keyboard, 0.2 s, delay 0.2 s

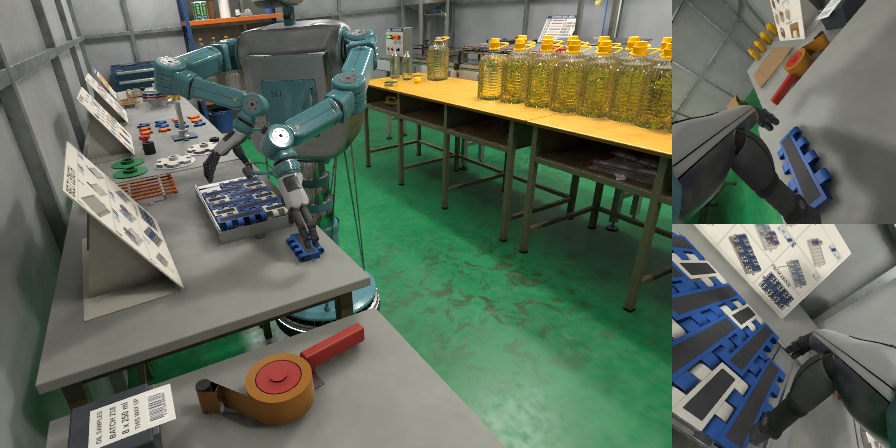R -356 439 1308, -5 100 8, -91 -2 -42, 96, tips 15 -18 120, 21 110 122, 4 111 123. L -119 472 944, 9 100 2, -38 2 93, 96, tips 15 26 115, 21 -119 116, 4 -120 117. Base. Camera 1365, -3 43 90, 100 8 0

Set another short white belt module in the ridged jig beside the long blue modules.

R> a46 f1 w1 k1 q1 x10 thumb 0 9 1 index 0 -5 -1 middle 0 -6 0
